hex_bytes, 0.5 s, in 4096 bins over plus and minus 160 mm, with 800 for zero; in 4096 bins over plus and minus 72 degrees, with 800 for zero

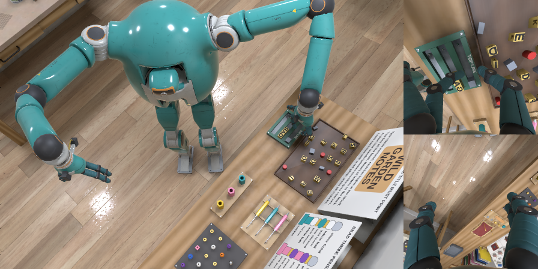R -501 1022 383, 0 100 0, 100 0 0, 126, tips 0 -75 146, 12 74 147, -12 74 147. L 242 1303 659, 0 100 1, 46 1 -89, 65, tips 0 21 145, 12 -103 128, -12 -19 147. Base. Camera 1361, -11 89 45, 99 12 0

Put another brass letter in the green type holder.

8008008008008008000008008008008008008008008008009939E385A8357EB7BF7B2800800800800800800800800800800800800
